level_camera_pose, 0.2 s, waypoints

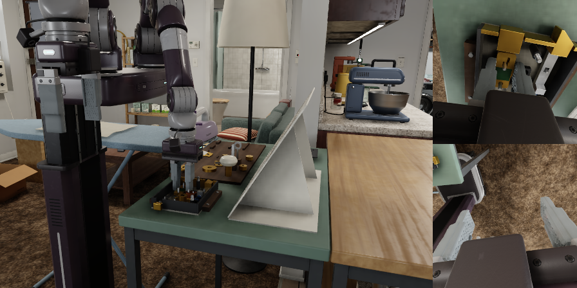R -233 104 565, 1 100 1, -20 1 -98, 94. L -83 329 840, 0 100 0, 96 0 -29, 25. Base. Camera 352, 0 25 97, 100 -1 0
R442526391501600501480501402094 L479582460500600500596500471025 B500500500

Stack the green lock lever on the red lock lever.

R442526391500600500480500402094 L479582460500600500596500471037 B501500499
